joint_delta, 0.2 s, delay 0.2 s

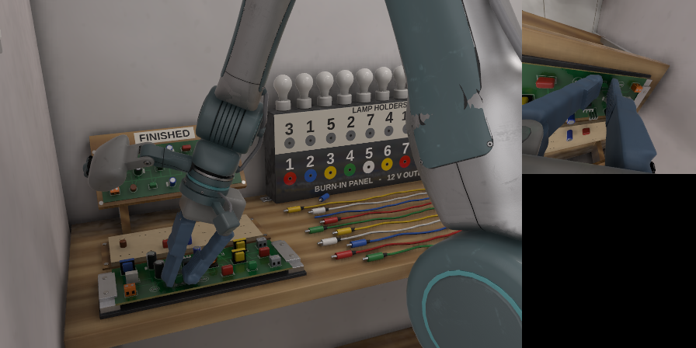R joints 2 18 130 46 27 -22, 480 65 36, 22 32 -92, 31 88 37, 13. Torso joints 41. Base. Camera -98 347 398, 75 -58 -32, -62 -78 -3

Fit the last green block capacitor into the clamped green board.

R500503501505497494515 B500500500
